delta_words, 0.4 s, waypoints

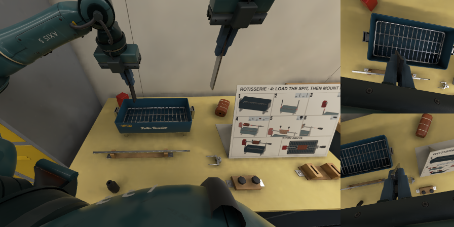R 139 110 364, 0 95 30, 100 -1 3, 5. L -141 218 388, 3 95 30, 100 -2 -5, 5. Base. Head 18 44. Camera 501, 0 69 72, 100 0 0

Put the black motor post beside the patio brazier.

R left 32 down 128 away 55 close 5 L left 108 down 64 away 31 ccw 3 tipleft 1 close 5 B500500500 E500500
